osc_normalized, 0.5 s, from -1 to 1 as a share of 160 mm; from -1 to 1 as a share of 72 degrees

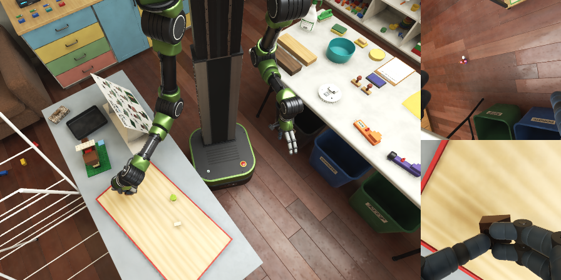R 407 -567 858, -2 -10 -99, 21 97 -10, 0, tips 0 -9 129, 12 7 131, -12 7 131. L 370 236 953, 55 3 -84, -83 -5 -55, 126, tips 0 75 145, 12 -74 147, -12 -73 147. Base. Camera 886 -203 2107, -47 7 -88, 20 98 -3

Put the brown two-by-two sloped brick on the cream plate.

[-0.325, -0.216, 0.288, 0.000, -0.003, -0.587, 1.00, 0.000, 0.000, 0.000, 0.000, 0.000, 0.000, 0.000, 0.000, 0.000, 0.000, 0.000, 0.000, 0.000, 0.000, 0.000, -1.00, 0.000, 0.000, 0.000, 0.000, 0.000, 0.000, 0.000, 0.000, 0.000, 0.000, 0.000, 0.000]
